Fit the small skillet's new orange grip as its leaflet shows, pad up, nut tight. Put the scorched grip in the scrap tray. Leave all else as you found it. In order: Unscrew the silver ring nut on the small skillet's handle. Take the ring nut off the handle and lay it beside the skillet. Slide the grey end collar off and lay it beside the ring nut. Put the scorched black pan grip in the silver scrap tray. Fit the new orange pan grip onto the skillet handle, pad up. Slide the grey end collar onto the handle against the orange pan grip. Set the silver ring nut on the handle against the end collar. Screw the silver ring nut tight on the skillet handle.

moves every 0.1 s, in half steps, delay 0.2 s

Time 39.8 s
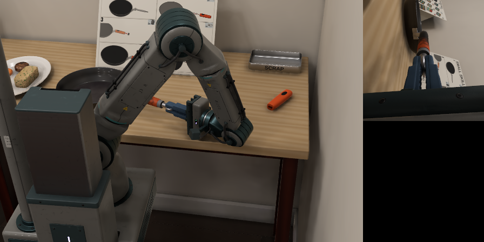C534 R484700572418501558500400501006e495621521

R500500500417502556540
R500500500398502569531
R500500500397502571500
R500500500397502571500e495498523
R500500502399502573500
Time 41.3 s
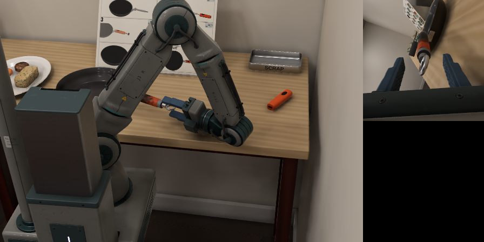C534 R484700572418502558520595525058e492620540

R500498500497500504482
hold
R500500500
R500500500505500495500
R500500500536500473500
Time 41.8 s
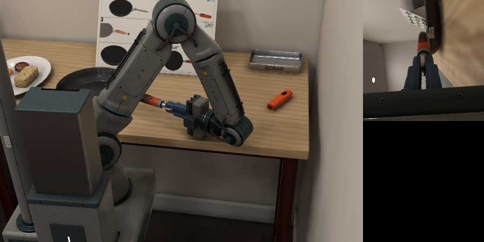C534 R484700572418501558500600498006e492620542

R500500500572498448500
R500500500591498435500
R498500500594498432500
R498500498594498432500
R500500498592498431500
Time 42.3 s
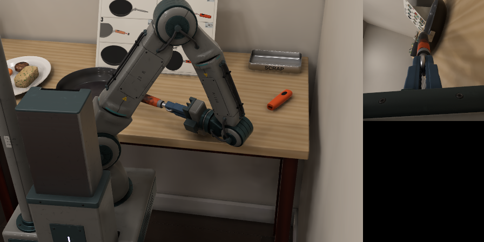C534 R484700572418501558529587540006e493620539

R500500500592498431500e501496467
R500502500592498431500
R500502500594498432500
R502500500594500432500
R500500500594500432500
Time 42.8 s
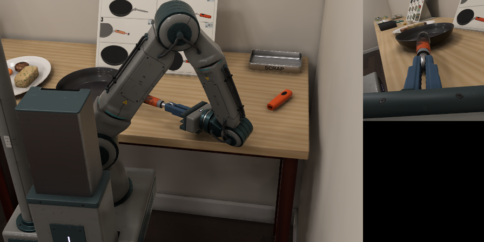C534 R484700572418500558558502582006e494620532

R500500500594500432500
R500502500594500432500
R502500500592500431500
R500500500592500431500e499500465
R500500500594500432500
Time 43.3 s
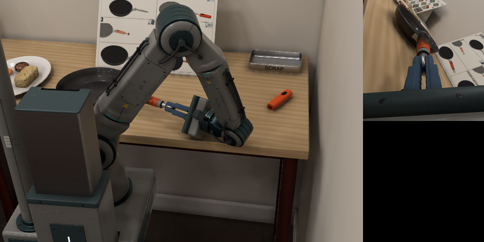C534 R484700572418500557529414542006e495621525

R500500498594500432500
R502500500587498436500
R505500497552498464500
R507500495509500494500
R505500495476502517500
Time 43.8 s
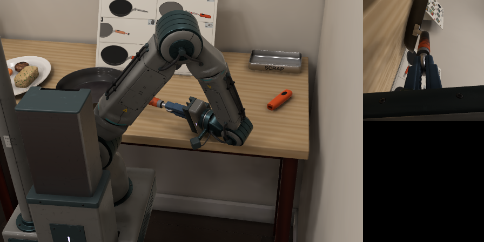C534 R484700572418502558472411463006e496621517

R503500496457502530500
R504500499445500540500
R504500499440500541500
R502500498450500535500
R500500498466502524500
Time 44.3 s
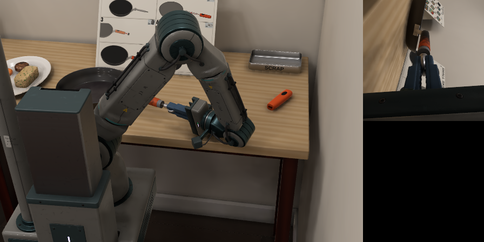C534 R485700571418502558485403481006e496621519

R500498498483500513500
hold
R500500500
hold
R502500502498502500500
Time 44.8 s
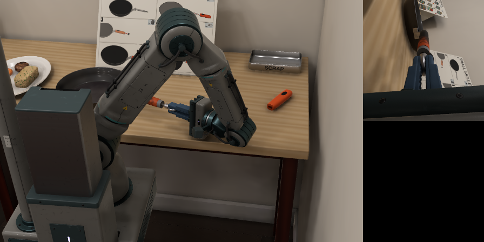C534 R486700571418502558504400508006e496621522

R512500513482514496500
R522502523465526491500
R526506534451534488500
R526510542446540487500
R526512542442542486500
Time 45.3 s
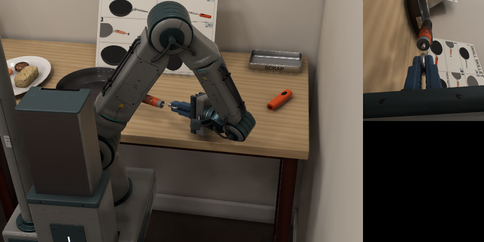C534 R489701574426515565502403524006e490617523

R524510540442542486500
R527510538441542488500
R527510536442542486500
R526510534440542485500
R524510532440542485500
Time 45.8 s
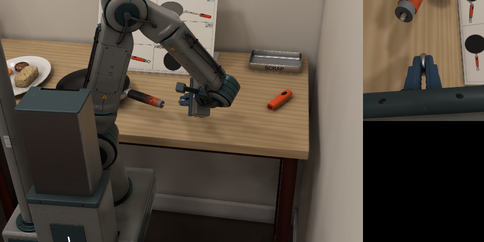C534 R496704585456559567509428569006e465606528

R526508530441544488500
R527506528441544488500
R525504528442542486500
R523504527444540486500
R522508523448540487500
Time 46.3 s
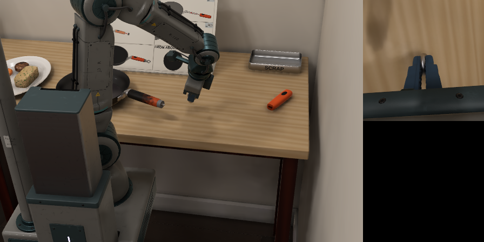C534 R502706592485592536534470589006e449603531

R521514519451538488500
R514524513467524491500
R507532506487510495500
R500526498498504500500
R498514498
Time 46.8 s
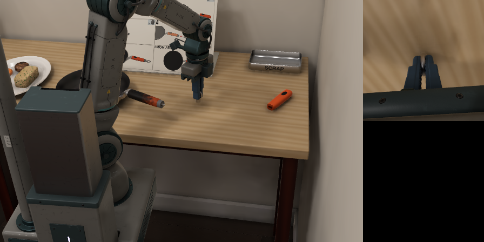C534 R507710598500600500556500583006e457605539

R500506500
hold
R500504500500500500500
hold
R500504500500500500535
hold
R500500500
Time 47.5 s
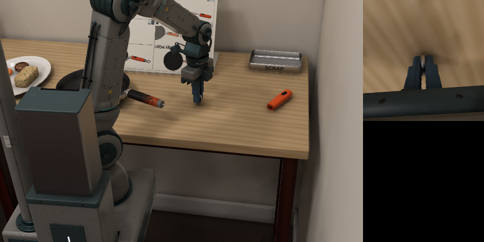C534 R507712598500600500557500582006e459605540

hold
R500494498
R504476489505500507500
R504454478513500517500
R490458467525500536500
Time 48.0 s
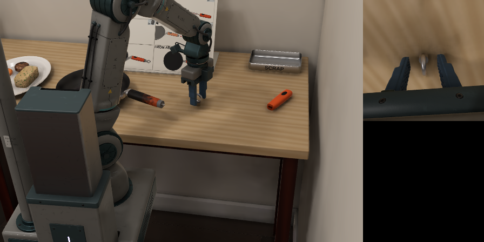C534 R507712597500600500557500582041e459605540

R472478466536498554500
R464490466542498564500e538508475
R462490466544500564500
R461488461544500564500
R463486462546500565500
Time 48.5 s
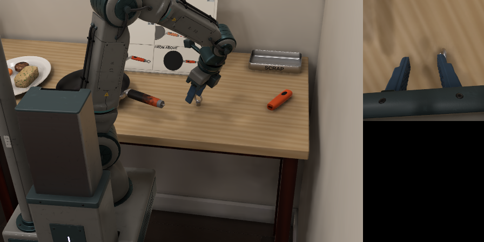C534 R502704589461588527557500582041e460605534

R465486460545500567500
R468482459543500566500
R468482457544498564500e599548465
R470482457542498562500e598554461
R467496462531500547500
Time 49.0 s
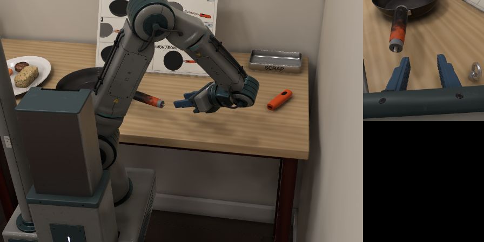C534 R492700579424536553557500582041e480611528

R463510474519500528500
R470512486509498514500
hold
hold
hold
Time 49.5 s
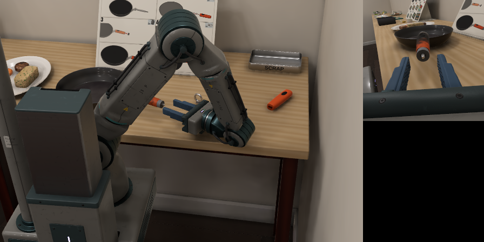C534 R485700572418499557557500582041e496621521

R486502509
R474502517
R469500520
R474500519
R481502512
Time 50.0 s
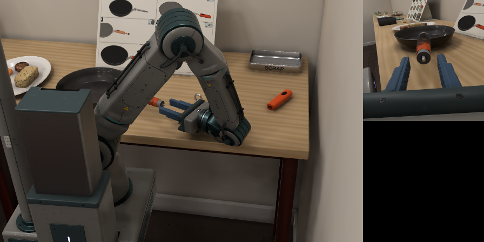C534 R481700574418499557557500582041e496621522

R491500506500500500460
R498500502
hold
hold
R502500498
R521500486
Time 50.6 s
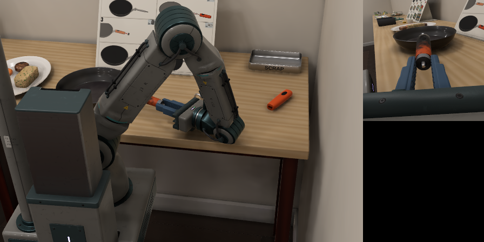C534 R478701576418499557557500582022e495620524

R540500474497500495500
R544504483486500479500
R535510501472500459500
R523516517462500445500
R519518524458502438500
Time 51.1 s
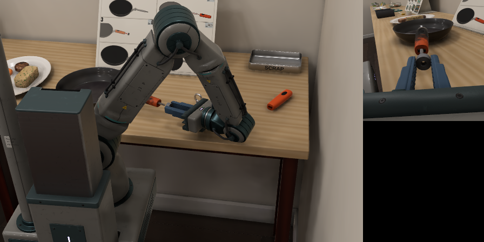C534 R486701573418511556557500582022e494619523

R519518526457500434500
R519516526455500433500
R521514525456502436500
R523510525456502436500
R524508521457500434500
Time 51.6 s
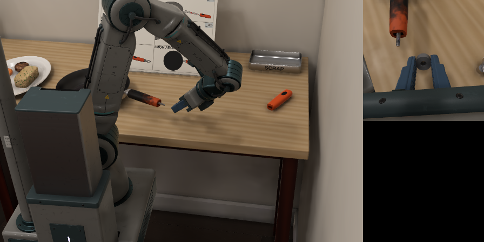C534 R491706579442572539557500582022e466606530

R525508519456500436500
R523516517461500443500
R521524517467502452500
R514532511482500470500
R505536505
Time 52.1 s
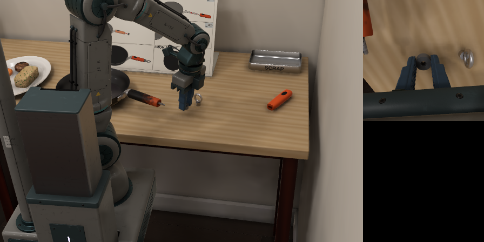C534 R497709584491599506556500583022e447603531

R500526498
R500512498
hold
R500502500
hold
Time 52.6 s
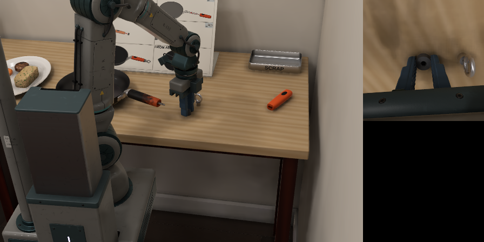C534 R498715585500600500556499583022e449603534

hold
R500502500500502500519
hold
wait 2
R500482500
R500448500
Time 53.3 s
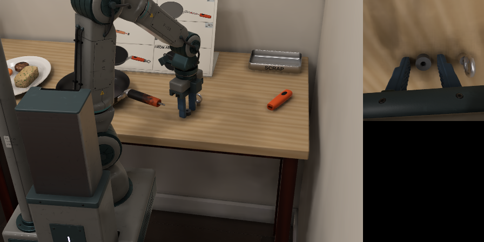C534 R498715585500600500557500582041e450603534

R488416500496500497510
R469400500494498491500
R438410501488498481500e402502469
R406434501479500471500e394508470
R387460501476502466500e404512472
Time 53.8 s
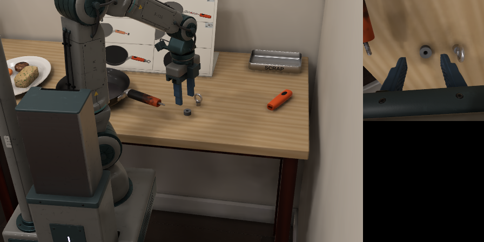C534 R496700585503600498557500582051e439602529

R385478505478500469500e426512472
R399496504486500481500
R422514504491500492500
R450520504
R479512504
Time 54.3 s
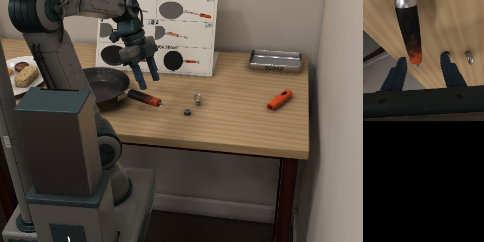C534 R472690586527595482556499583051e417605522

R494504501
hold
hold
R504518501
R506536501
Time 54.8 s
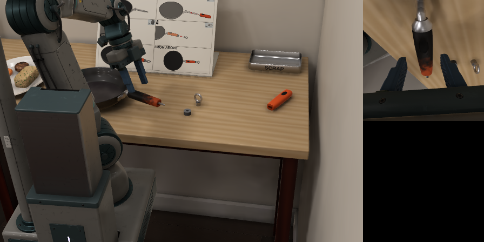C534 R463692587528594480557500582051e416605522

R504544501
R502538500
R500524498
R502512500502500498460
R500504500500500498460
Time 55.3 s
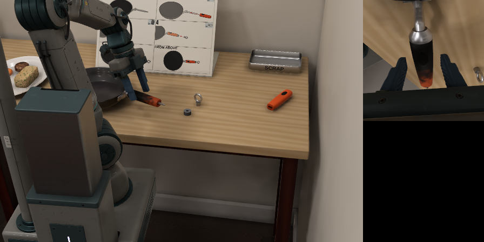C534 R463700587528594480557501582051e421604525

R500500500500500500460
R500500500500500502490
R505500497500500500490
R524500483500500500490
R550500467
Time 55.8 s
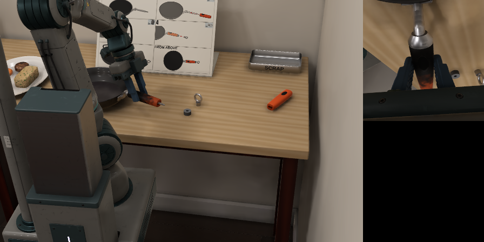C534 R463702587528594481557500582029e421604525

R566500457
R573500452
R574500448
R576500448
R576498448
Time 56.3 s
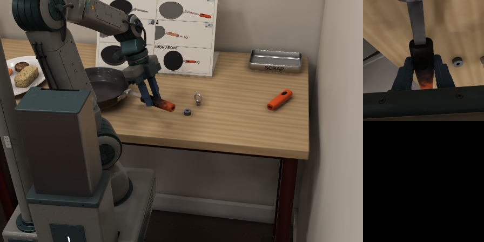C534 R476702578528594481557500582029e419604523

R578494457
R584478491500498498500
R589460533500496498500
R595454565503490496500
R600456578505484495500
